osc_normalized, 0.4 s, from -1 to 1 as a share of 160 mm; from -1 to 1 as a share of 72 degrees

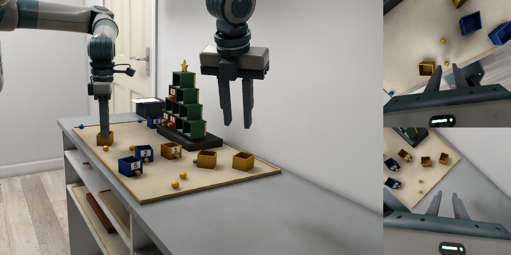R 562 -439 207, 31 22 -93, 58 -82 0, 34. L 405 30 72, 1 0 -100, -34 -94 0, 34. Base. Camera 85 -1043 395, 49 83 -26, 86 -50 3

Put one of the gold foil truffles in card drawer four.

[0.000, 0.000, 0.000, 0.000, 0.000, 0.000, 0.47, 0.005, 0.006, -0.177, 0.000, 0.007, 0.000, 0.46, 0.000, 0.000, 0.000]
